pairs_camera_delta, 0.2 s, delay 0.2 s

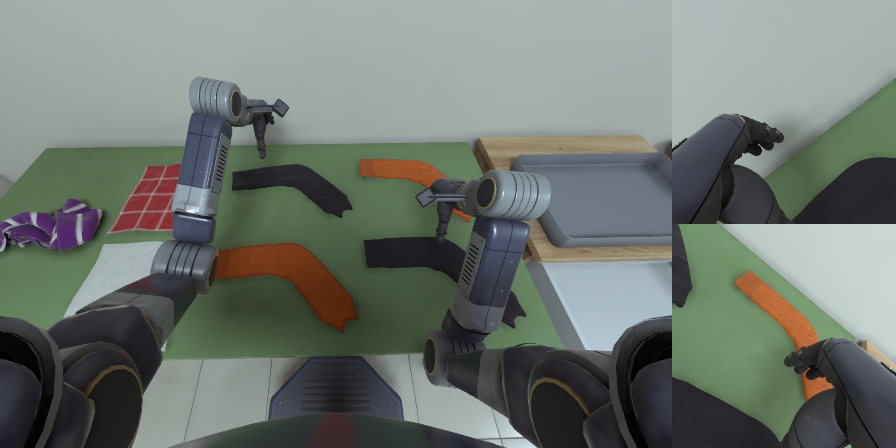R 225 -18 594, 0 56 83, 0 -83 56, 96, tips 15 -12 123, 21 106 124, 4 106 125, -13 107 122, -28 104 102. L -186 -232 689, 1 42 91, -4 91 -42, 96, tips 15 12 123, 21 -106 124, 4 -106 125, -13 -107 122, -28 -104 102. Base. Head 0 56. Camera 1411, 0 -56 -83

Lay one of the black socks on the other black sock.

R: position x=+0 y=+0 z=+0 rotation rx=+0.1 ry=+0.0 rz=+0.0 | L: position x=-71 y=+33 z=+42 rotation rx=-6.3 ry=-3.7 rz=-5.5 | base forward=+0 left=+0 turn_left=+0.0
